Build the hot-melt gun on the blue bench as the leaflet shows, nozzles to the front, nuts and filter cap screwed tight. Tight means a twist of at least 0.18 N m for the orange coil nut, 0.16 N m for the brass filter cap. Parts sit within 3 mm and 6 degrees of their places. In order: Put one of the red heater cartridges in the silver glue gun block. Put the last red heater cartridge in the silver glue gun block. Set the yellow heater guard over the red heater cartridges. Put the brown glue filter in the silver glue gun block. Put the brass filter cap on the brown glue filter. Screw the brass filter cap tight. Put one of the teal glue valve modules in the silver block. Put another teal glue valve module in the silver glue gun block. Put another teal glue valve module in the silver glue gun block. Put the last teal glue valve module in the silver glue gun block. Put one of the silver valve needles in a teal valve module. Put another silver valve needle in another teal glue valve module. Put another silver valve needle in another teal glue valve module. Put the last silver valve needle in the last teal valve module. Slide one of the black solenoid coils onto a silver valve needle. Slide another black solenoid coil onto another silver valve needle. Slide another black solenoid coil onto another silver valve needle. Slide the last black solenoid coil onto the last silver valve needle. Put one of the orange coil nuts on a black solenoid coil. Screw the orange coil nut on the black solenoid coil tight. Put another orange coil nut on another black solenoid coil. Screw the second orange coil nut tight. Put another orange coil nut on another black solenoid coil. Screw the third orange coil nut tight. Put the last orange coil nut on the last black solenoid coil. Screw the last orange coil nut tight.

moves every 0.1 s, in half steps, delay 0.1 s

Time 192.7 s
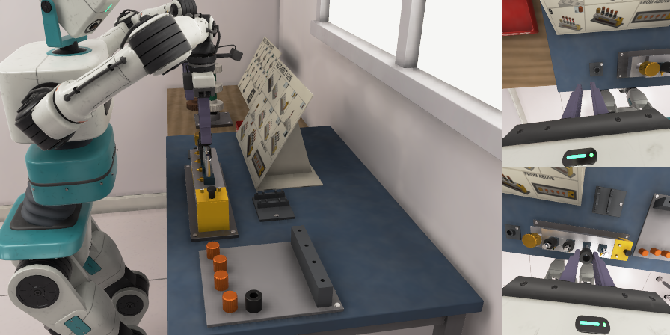C525 R473616534500600500515500401031e463542460 L453616622500600500523500403021e401569673

hold
hold
R502504499
R502510499
R500514500
R500516500
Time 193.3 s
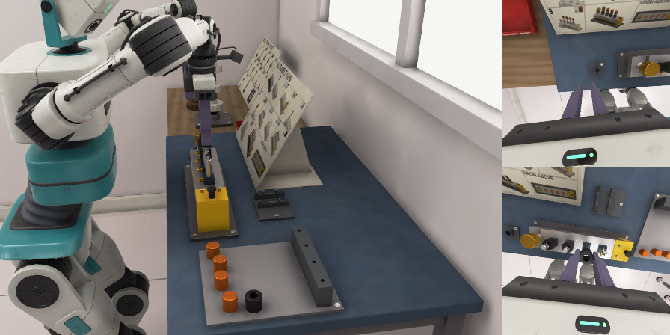C525 R473617534500600500515500401031e463543460 L453616622500600500523500403021e401569673

R500522500
R499530498
R499536498
R500534500
R500532500
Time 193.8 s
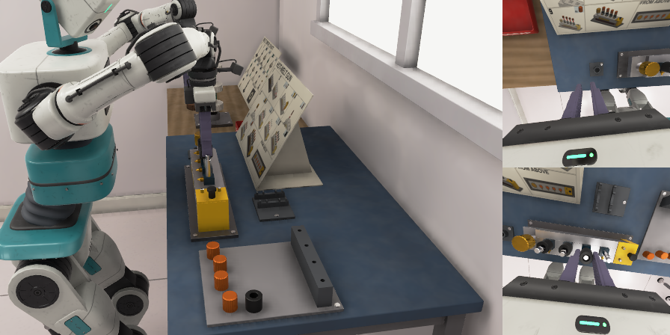C525 R473625534500600500515500401031e465545460 L453616622500600500523500403021e401569673

R500532500e504506505
R500524500
R501512502
hold
R500502500
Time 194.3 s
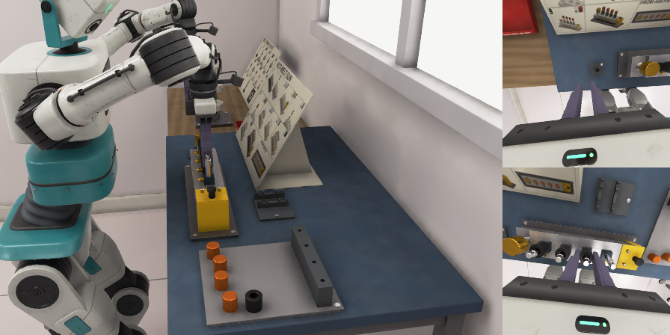C525 R473631534500600500515500401031e466548461 L453616622500600500523500403021e401569673

hold
hold
R500502500500500500514
R500502500500500500510
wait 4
R500490500
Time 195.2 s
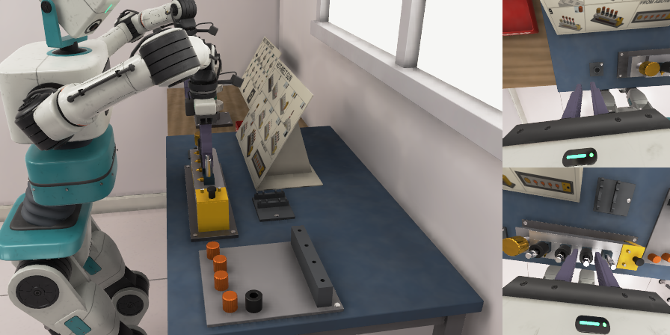C525 R473631534500600500515500401041e466548461 L453616622500600500523500403021e401569673

R500474500
R503450491
R508426472
R515428444500500500505
R523450412e463500422
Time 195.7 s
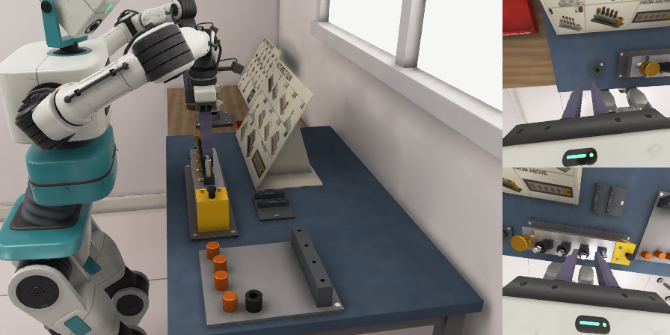C525 R474621531500600500515500401041e463545457 L453616623500600500523500403021e401569673

R529476389500500500503e459516408
R530496382e460532410
R530510382e457540415
R530520382e456544424
R531524384e455546433
